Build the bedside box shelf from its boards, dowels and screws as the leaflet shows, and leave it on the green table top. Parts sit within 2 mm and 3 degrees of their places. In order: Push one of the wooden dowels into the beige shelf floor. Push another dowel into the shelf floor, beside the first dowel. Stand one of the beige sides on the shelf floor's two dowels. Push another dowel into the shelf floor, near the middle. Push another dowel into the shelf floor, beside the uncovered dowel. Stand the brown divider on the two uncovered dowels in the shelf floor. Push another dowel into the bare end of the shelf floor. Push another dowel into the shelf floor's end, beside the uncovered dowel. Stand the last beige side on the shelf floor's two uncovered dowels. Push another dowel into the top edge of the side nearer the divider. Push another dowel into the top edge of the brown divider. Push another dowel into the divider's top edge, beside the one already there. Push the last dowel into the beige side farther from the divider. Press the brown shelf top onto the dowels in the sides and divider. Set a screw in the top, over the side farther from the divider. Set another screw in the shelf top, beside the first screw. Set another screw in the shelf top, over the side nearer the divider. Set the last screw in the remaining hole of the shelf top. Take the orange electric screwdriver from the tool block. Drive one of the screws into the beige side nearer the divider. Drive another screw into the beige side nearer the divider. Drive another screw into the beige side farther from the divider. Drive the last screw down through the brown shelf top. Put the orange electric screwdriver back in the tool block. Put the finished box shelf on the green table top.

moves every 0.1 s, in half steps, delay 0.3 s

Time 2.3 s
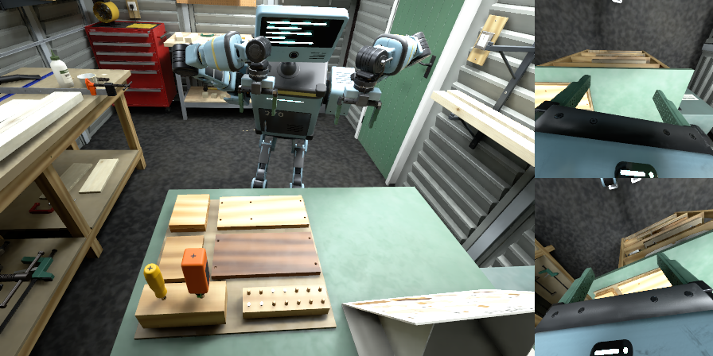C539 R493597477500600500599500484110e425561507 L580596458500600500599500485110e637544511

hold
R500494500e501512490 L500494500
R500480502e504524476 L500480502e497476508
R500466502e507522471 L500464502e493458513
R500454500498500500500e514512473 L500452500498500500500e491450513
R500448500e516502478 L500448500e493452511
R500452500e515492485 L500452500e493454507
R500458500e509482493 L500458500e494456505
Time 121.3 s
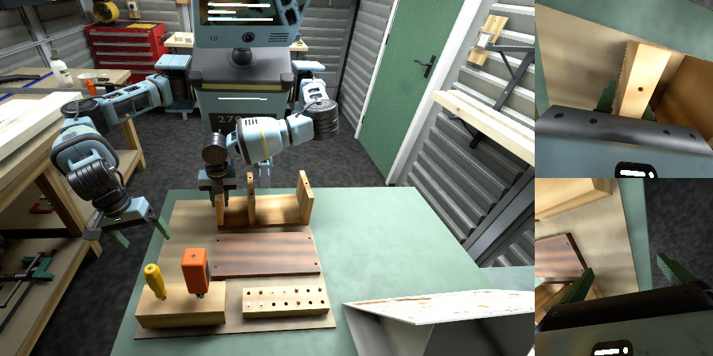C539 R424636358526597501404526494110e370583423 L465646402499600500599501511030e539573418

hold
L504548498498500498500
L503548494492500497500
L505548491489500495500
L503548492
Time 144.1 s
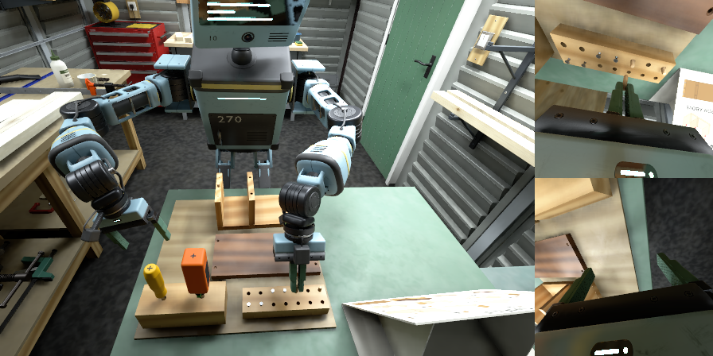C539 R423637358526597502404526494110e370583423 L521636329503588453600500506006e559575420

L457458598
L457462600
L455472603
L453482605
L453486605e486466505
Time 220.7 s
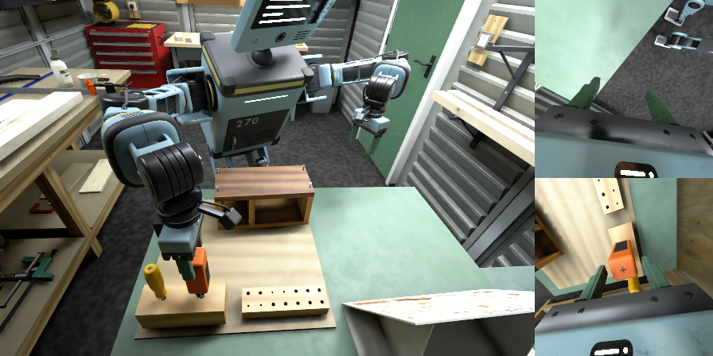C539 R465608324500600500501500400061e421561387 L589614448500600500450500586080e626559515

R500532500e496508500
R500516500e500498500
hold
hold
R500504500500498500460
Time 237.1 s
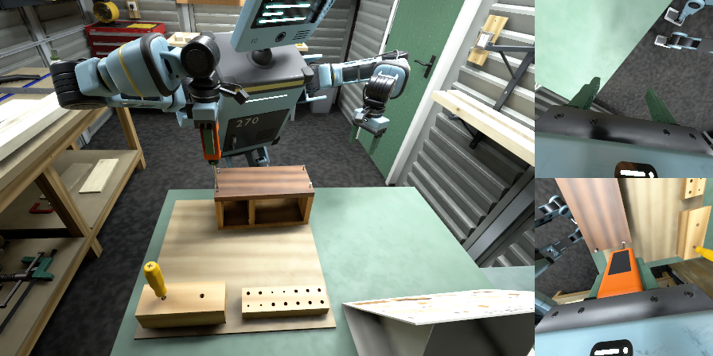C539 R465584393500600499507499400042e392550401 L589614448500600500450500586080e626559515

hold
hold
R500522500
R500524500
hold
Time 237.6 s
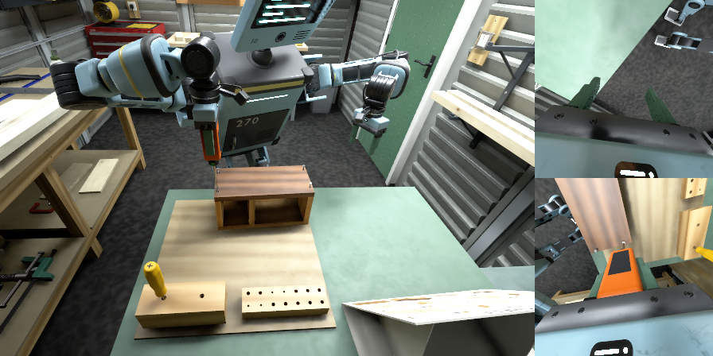C539 R465585393500600500507500400042e392551401 L589614448500600500450500586080e626559515

R500524498
hold
R500524498
hold
R500524498
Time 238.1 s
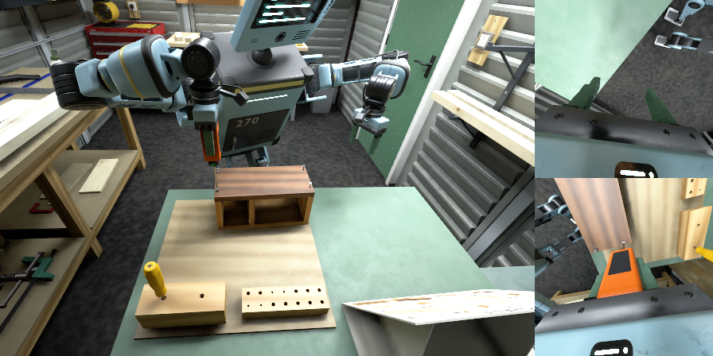C539 R465585393500600499507499400042e391551401 L589614448500600500450500586080e626559515

R500524498
R500524498
R500524498
R500524498
R500524498
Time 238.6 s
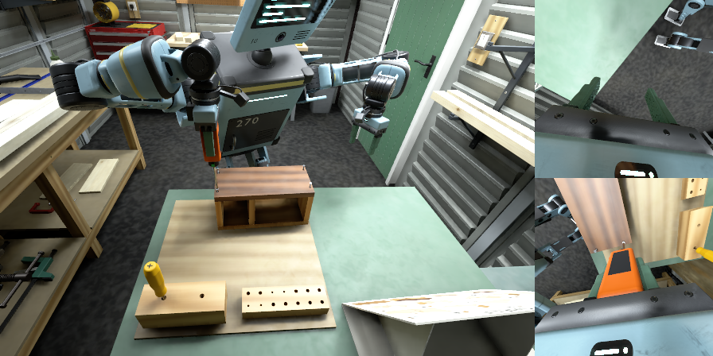C539 R465586393500600499507499400042e391551401 L589614448500600500450500586080e626559515

R500524498
R500526498
hold
hold
hold
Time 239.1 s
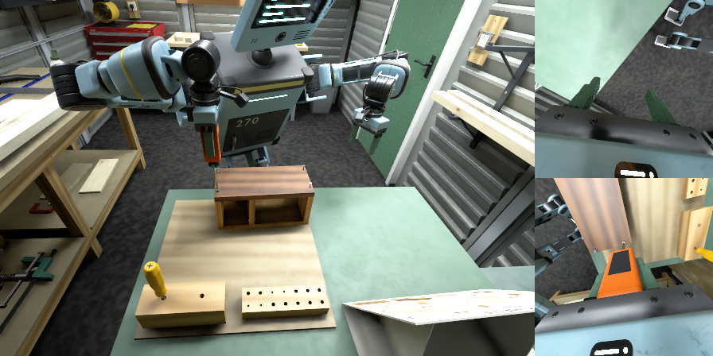C539 R465586393500600499507499400042e391551401 L589614448500600500450500586080e626559515

R500524498
hold
R500524498
R500524498
hold
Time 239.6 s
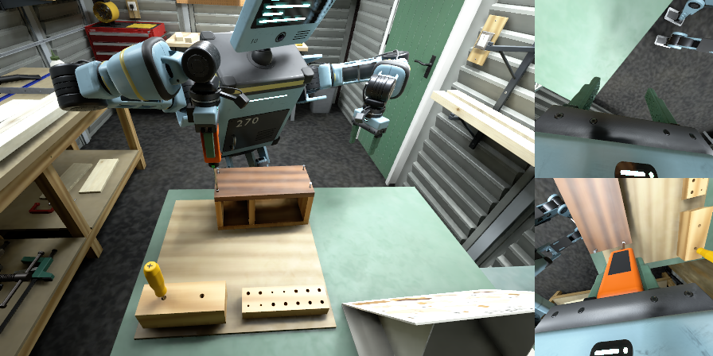C539 R465586393500600499507499400042e391551401 L589614448500600500450500586080e626559515

R500526498
hold
hold
hold
R500524498
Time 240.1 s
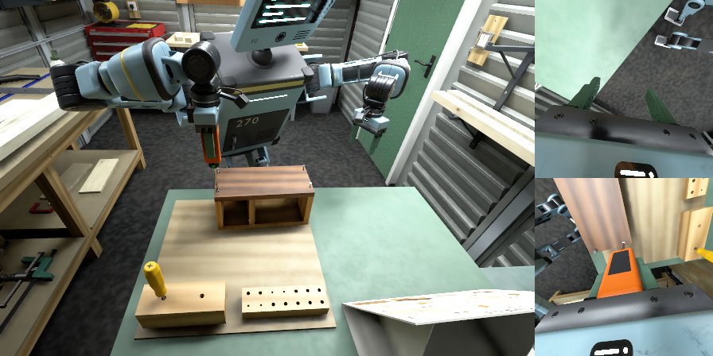C539 R465587393500600499508499400042e391552401 L589614448500600500450500586080e626559515

R500524498
R500524498
R500524498
R500526498
hold
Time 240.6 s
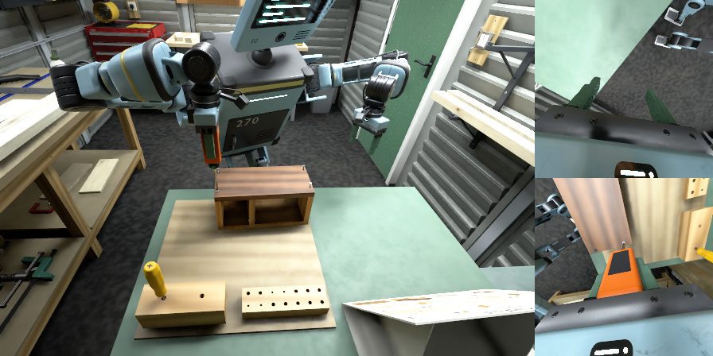C539 R465587393500600499508499400042e391552401 L589614448500600500450500586080e626559515

hold
hold
hold
R500524498
R500526498
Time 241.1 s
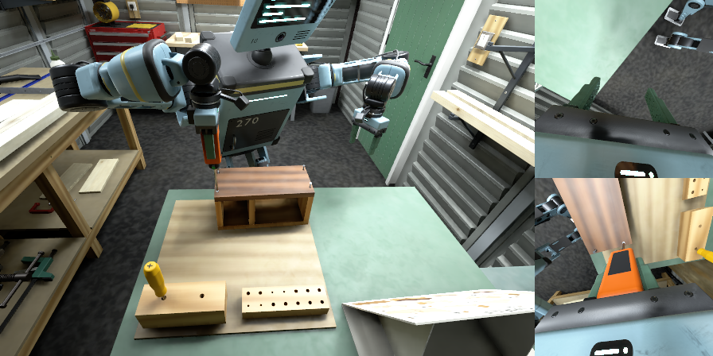C539 R465588393500600499508499400042e391552401 L589614448500600500450500586080e626559515

hold
hold
hold
hold
hold
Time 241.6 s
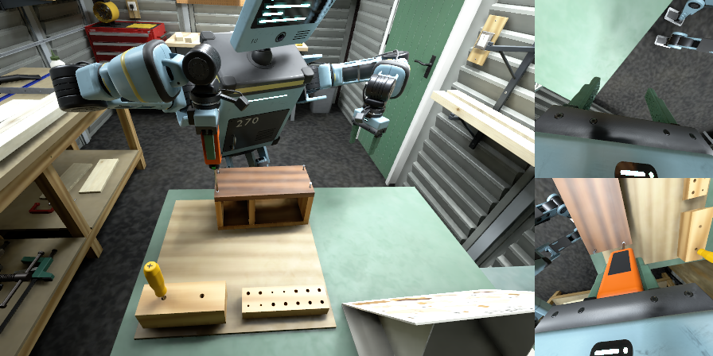C539 R465588393500600499508499400042e391552401 L589614448500600500450500586080e626559515

R500526498
hold
hold
hold
R498502500
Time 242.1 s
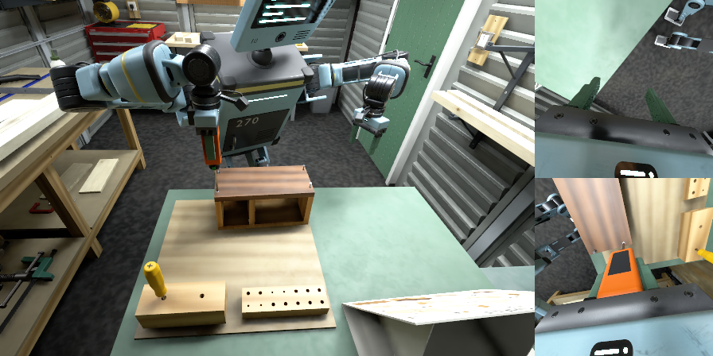C539 R465588393500600499509499400042e391552401 L589614448500600500450500586080e626559515

R499480506
R493460537
R491450573
R490458589
R490474587e497486508
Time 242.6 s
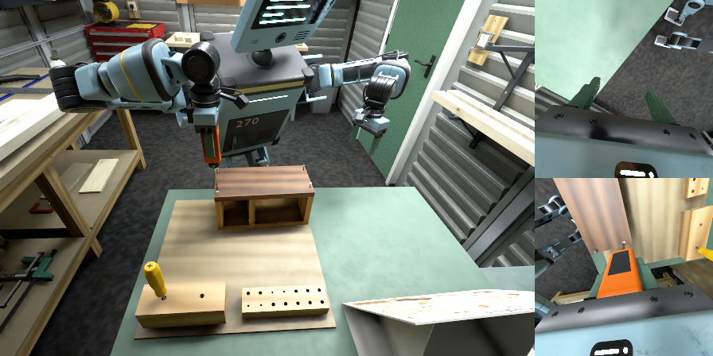C539 R465586394500600500506500400042e391552401 L589614447500600500450500586080e626559515

R492494563e498498502
R495508535e500508496
R497508514
hold
R500498502
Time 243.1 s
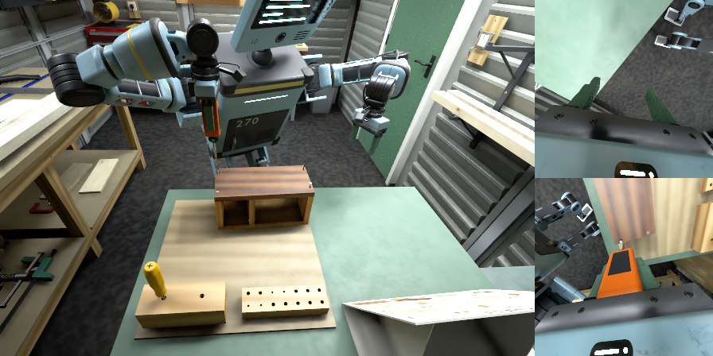C539 R462579414500600500506500400042e390548404 L589614448500600500450500586080e626559515

hold
hold
R502508500
R504518500
R504518500
R502510500
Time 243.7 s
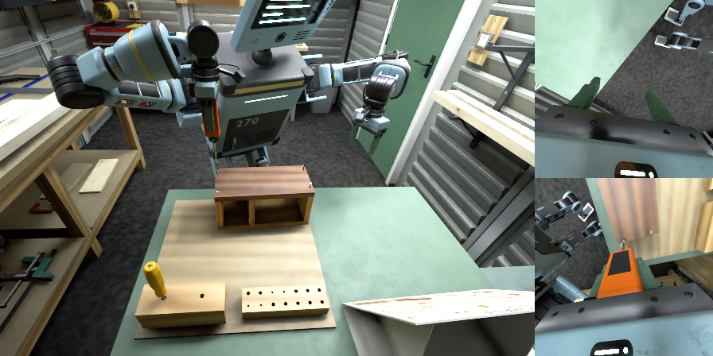C539 R462580415500600500506500400042e390549403 L589614448500600500450500586080e626559515

R500508500
R500510500
R500514500
R500518500
R500520500
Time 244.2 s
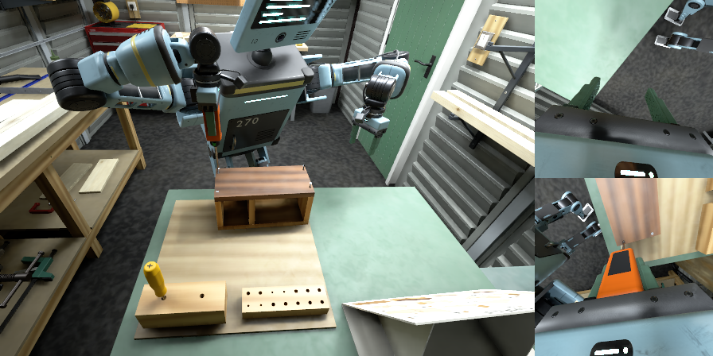C539 R463583415500600500506500400042e390550403 L589614448500600500450500586080e626559515

R500518500
R500520498
R498522500
R498524500
hold
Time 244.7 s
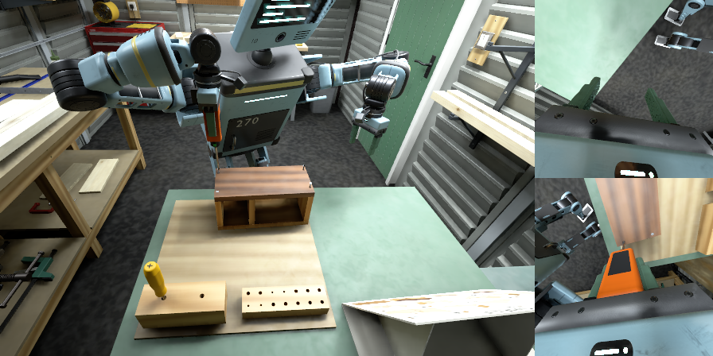C539 R463584415500600499506499400042e390550402 L589614448500600500450500586080e626559515

hold
hold
hold
R500522500
hold
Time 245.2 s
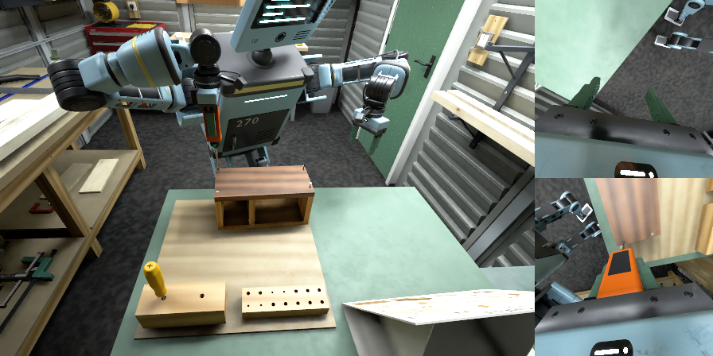C539 R463584415500600499506499400042e390551402 L589614448500600500450500586080e626559515

R500522500
hold
hold
R500522498
hold
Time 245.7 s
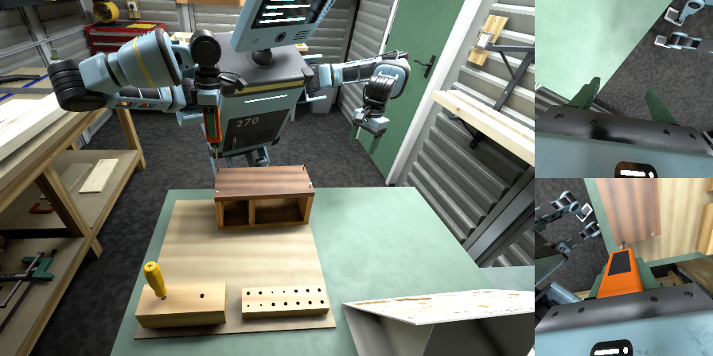C539 R463585415500600499507499400042e390551402 L589614448500600500450500586080e626559515

hold
R500522500
hold
hold
R500522500
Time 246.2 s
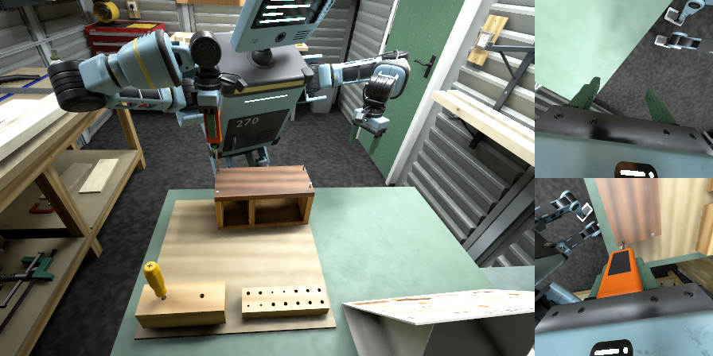C539 R463585415500600500507500400042e390551402 L589614448500600500450500586080e626559515

hold
hold
R500522498
hold
hold
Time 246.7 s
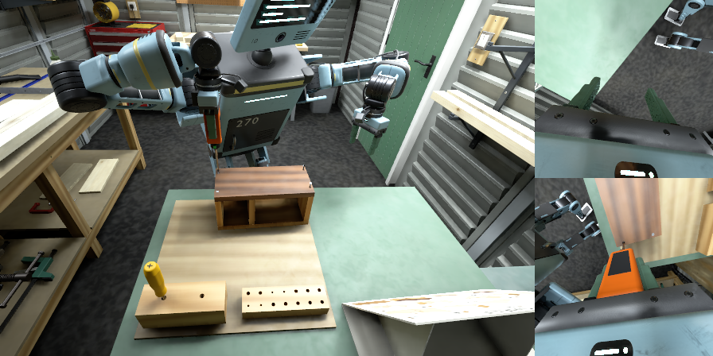C539 R463586415500600499507499400042e390551402 L589614448500600500450500586080e626559515

R500522500
hold
R500522500
hold
R500522498
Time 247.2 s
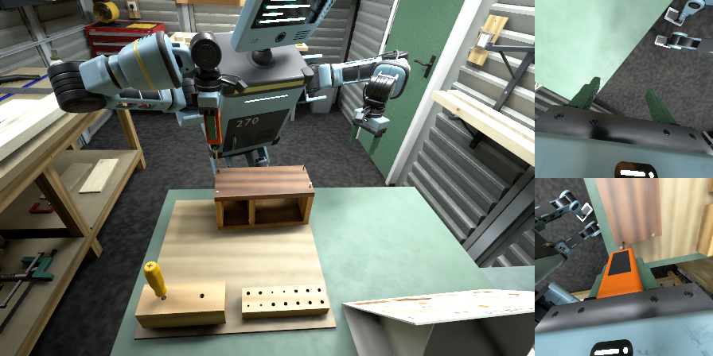C539 R463586415500600499507499400042e390552402 L589614448500600500450500586080e626559515

hold
R500522500
hold
R500522500
hold
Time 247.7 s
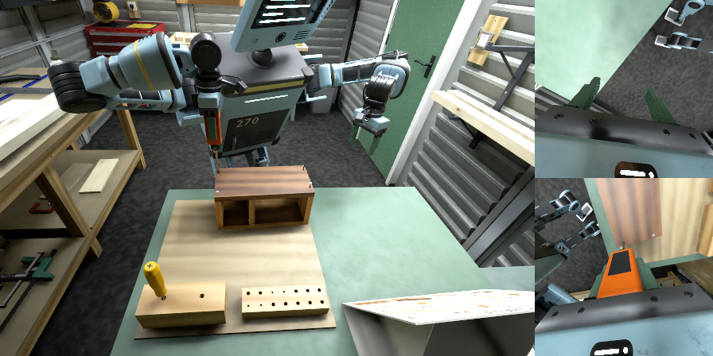C539 R463587415500600499507499400042e390552402 L589614448500600500450500586080e626559515

R500522498
hold
hold
R500522500
R500522500
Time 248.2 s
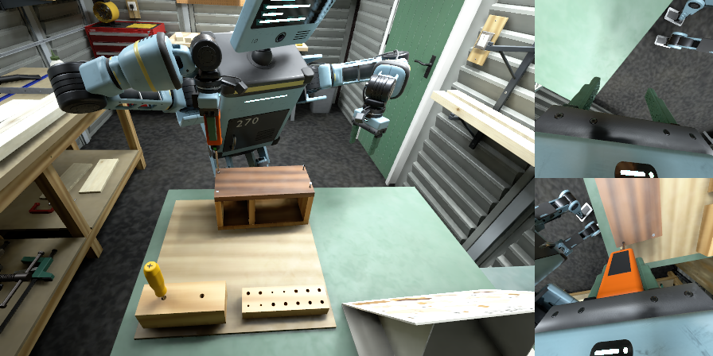C539 R463587415500600499507499400042e390552402 L589614448500600500450500586080e626559515

hold
R500522498
hold
R498522500
R498522500
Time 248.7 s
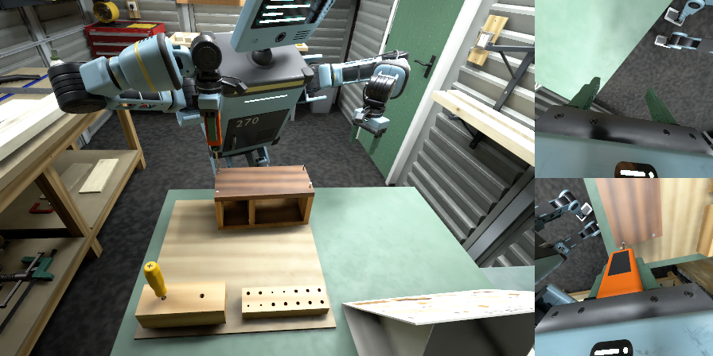C539 R463588415500600499508499400042e390552402 L589614448500600500450500586080e626559515

hold
R500522498
hold
R500522500
hold
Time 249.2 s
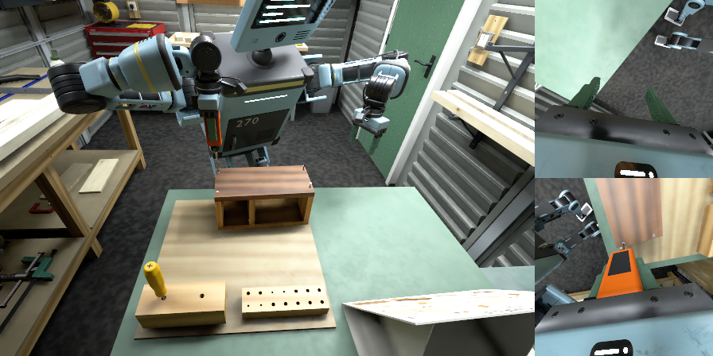C539 R463588415500600499508499400042e389552402 L589614448500600500450500586080e626559515

R500522500
hold
R498522498
hold
hold
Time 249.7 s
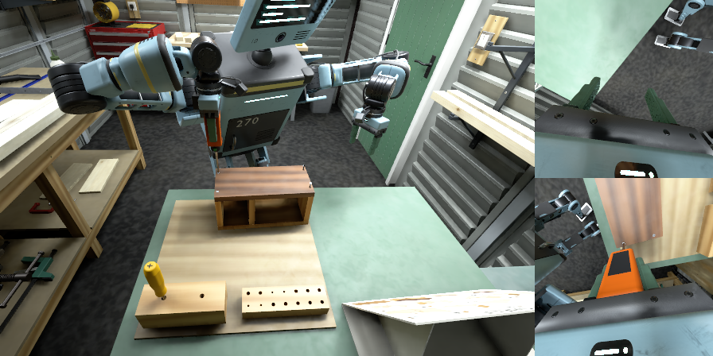C539 R463588415500600499508499400042e390552402 L589614448500600500450500586080e626559515

hold
R500522500
hold
hold
R498524498
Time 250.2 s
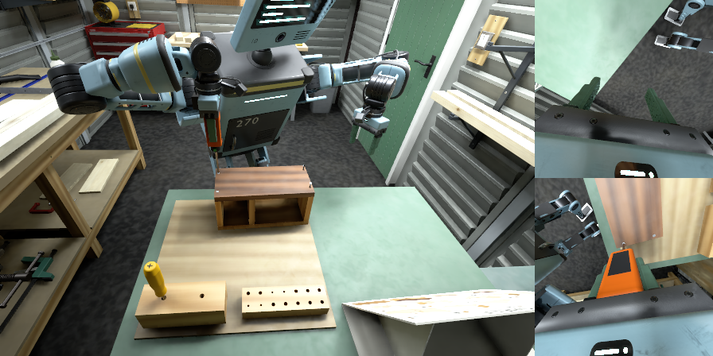C539 R463588415501600499508499400042e389553402 L589614448500600500450500586080e626559515

hold
hold
hold
R500502500
R506482499
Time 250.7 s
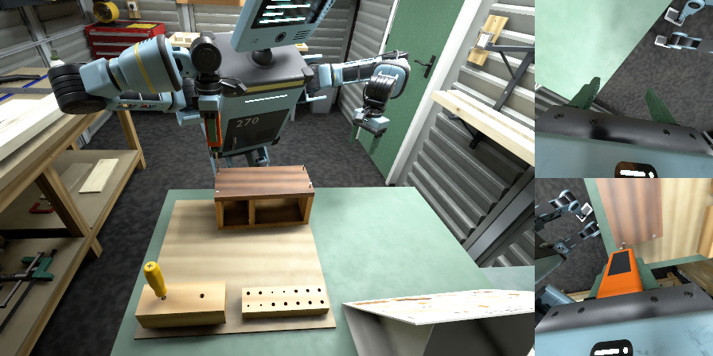C539 R463588415501600499508499400042e389553402 L589614448500600500450500586080e626559515

R534464503
R569458510
R593470511e594446477
R607484510e605450480
R611490510e611460484
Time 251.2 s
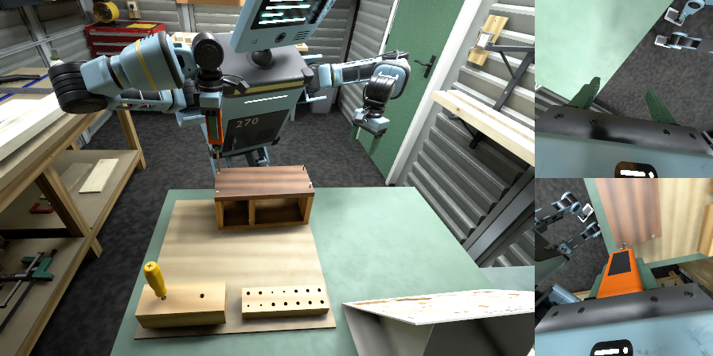C539 R466585415500600500506500400042e393550400 L589614447500600500450500586080e626559515

R612490512e612468490
R612490514e610472498
R612490512e609476506
R612490512e608482512
R609490510e604486519
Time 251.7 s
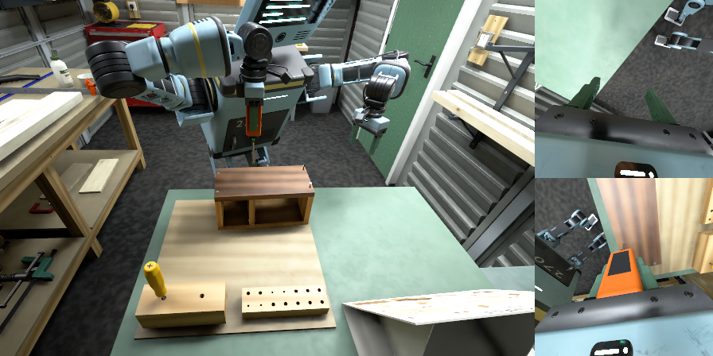C539 R494580418500600500506500400042e422538396 L589614447500600500450500586080e626559515

R601492509
R587494508
R559504507
R532512503
R512508499
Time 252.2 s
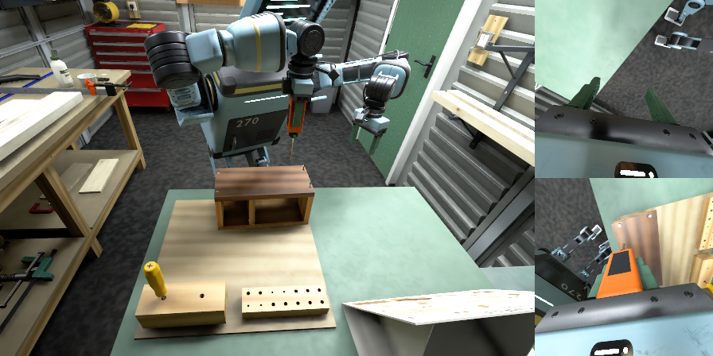C539 R524578422500600500506500400042e451533399 L589614448500600500450500586080e626558515

hold
R500498500
hold
R500500500
R502506500
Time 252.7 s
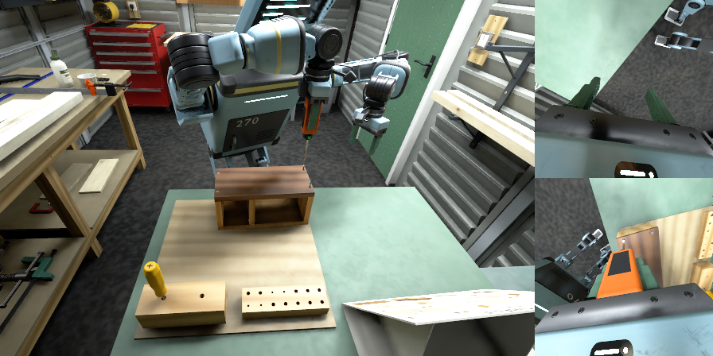C539 R533579423500600500506500400042e459534401 L589614448500600500450500586080e626559515

R506514501
R504514502
R502510500
R500508498
R498510500
R498508500
